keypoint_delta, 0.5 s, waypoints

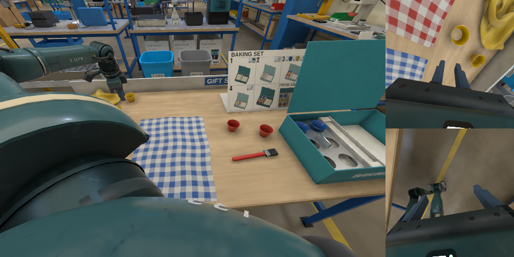R 440 300 -92, 1 100 1, 73 0 -68, 110. L -333 381 585, -6 98 19, -33 -20 92, 25. Base. Head 43 46. Camera 504, 0 72 70, 100 0 0

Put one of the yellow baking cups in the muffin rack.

R500500500 L476532591501499500501500500
